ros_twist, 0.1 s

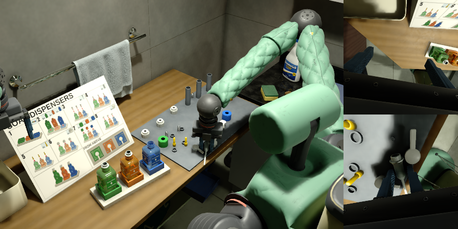R 487 -95 844, 4 -4 -100, -72 -69 0, 28. L 598 557 1137, 0 0 -100, 0 -100 0, 110. Camera -268 643 1776, 64 -48 -59, -60 -80 -1

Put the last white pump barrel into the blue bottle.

right_twist: {linear: {x: -0.002, y: 0.003, z: 0.004}, angular: {x: 0.00, y: 0.00, z: 0.00}}
right_gripper: {position: 0.023}
left_twist: {linear: {x: 0.000, y: 0.000, z: 0.000}, angular: {x: 0.00, y: 0.00, z: 0.00}}
left_gripper: {position: 0.110}
